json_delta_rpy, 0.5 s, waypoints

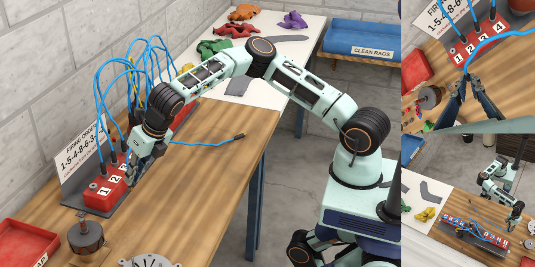R 596 288 135, 40 6 -91, -32 -93 -20, 13. Base. Camera 52 1094 924, 32 -76 -56, -93 -38 -2

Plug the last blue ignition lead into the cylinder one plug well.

{"arm": {"position": {"x": 4.7, "y": -6.3, "z": 10.9}, "rotation": {"roll": -0.1, "pitch": 0.0, "yaw": 0.0}, "grip": 0.00}, "base": {"forward": 0.1, "left": -0.4, "turn_left": 0.0}}
